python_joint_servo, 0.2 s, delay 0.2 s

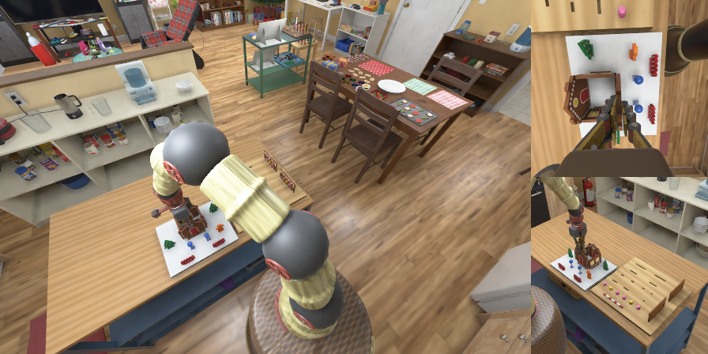R joints -19 22 32 91 1 35 112, 566 186 1000, -1 0 -100, -100 6 1, 7. Torso joints 361. Base. Camera 42 151 1846, 50 -37 -78, -58 -81 1
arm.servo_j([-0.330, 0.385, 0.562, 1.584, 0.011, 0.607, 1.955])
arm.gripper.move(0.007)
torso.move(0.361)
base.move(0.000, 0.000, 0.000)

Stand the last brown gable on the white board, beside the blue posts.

arm.servo_j([-0.329, 0.397, 0.567, 1.578, 0.010, 0.591, 1.954])
arm.gripper.move(0.000)
